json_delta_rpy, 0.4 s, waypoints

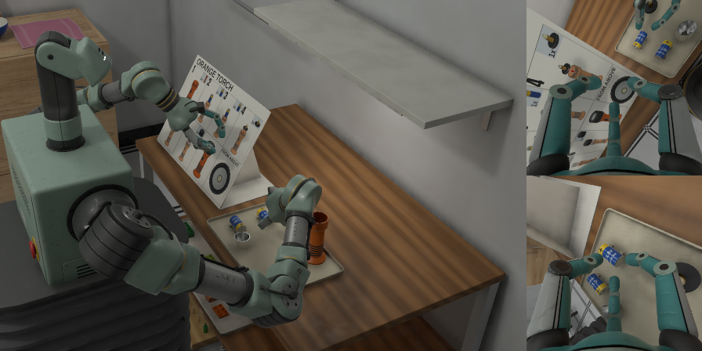R 534 107 51, 10 69 -72, -10 -71 -69, 38, tips 0 -27 146, 23 14 147, -23 14 147. L 450 292 190, 61 -28 -74, -52 -84 -11, 44, tips 0 30 147, 26 -15 147, -26 -15 147. Base. Camera -176 -1074 1079, 42 72 -55, 88 -48 3

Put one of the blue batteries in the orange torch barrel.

{"right": {"position": {"x": 0.8, "y": 22.0, "z": -21.5}, "rotation": {"roll": -0.1, "pitch": 0.1, "yaw": -1.0}, "index": {"index_x": 0.2, "index_y": 0.2, "index_z": 0.1}, "middle": {"middle_x": -0.2, "middle_y": 0.2, "middle_z": 0.1}}, "left": {"position": {"x": 0.1, "y": 0.1, "z": 0.1}, "thumb": {"thumb_x": 0.0, "thumb_y": 0.4, "thumb_z": 0.1}, "index": {"index_x": -0.3, "index_y": -0.3, "index_z": -0.3}, "middle": {"middle_x": 0.0, "middle_y": -0.1, "middle_z": -0.3}}, "base": {"forward": 0.2, "left": 0.0, "turn_left": 0.0}}
